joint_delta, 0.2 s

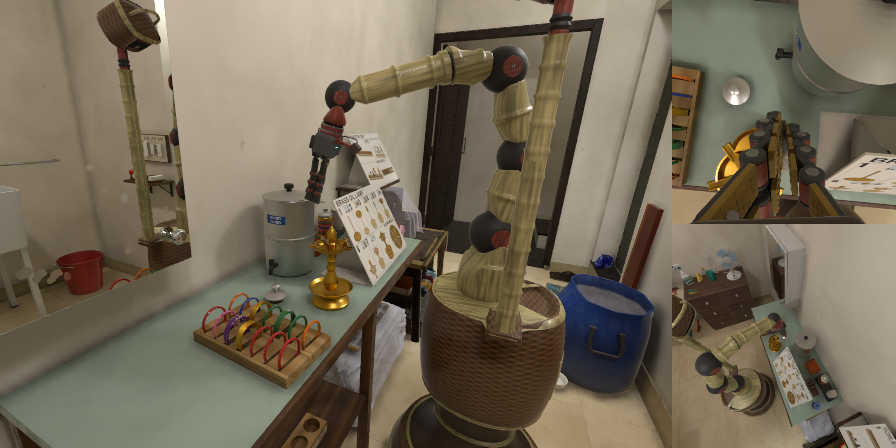R joints -25 -10 20 96 -6 60 20, 512 198 298, 27 2 -96, 12 -99 1, 4. Torso joints 34. Base. Camera 32 1035 501, 42 -86 -29, -90 -44 2

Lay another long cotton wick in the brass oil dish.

R473503506503543467359496
